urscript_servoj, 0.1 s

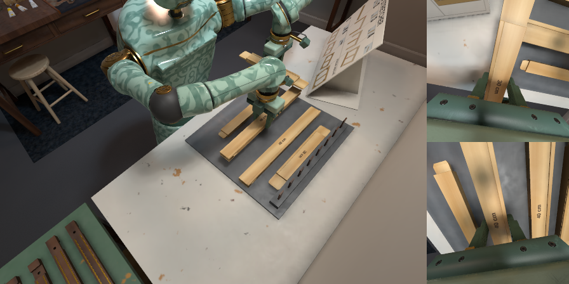R joints 123 9 -97 85 -110 105 -50, 556 4 53, 0 -1 -100, 100 1 0, 40. L joints 123 51 -83 125 -116 123 33, 452 200 102, -1 0 -100, 1 -100 0, 40. Torso joints 130. Base. Camera 835 -448 688, -44 36 -82, 70 71 -7
servoj([2.1506, 0.1638, -1.6906, 1.4770, -1.9238, 1.8375, -0.8680]) # right
rq_move(163) # right
servoj([2.1462, 0.8949, -1.4500, 2.1784, -2.0170, 2.1443, 0.5803]) # left
rq_move(163) # left
set_torso([0.130])
set_base([0.000, 0.000, 0.0000])

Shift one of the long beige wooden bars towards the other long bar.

servoj([2.1509, 0.1550, -1.7154, 1.3676, -1.9144, 1.8349, -0.9687]) # right
rq_move(186) # right
servoj([2.1469, 0.8957, -1.4491, 2.1794, -2.0159, 2.1450, 0.5804]) # left
rq_move(187) # left
set_base([0.000, 0.000, 0.0001])
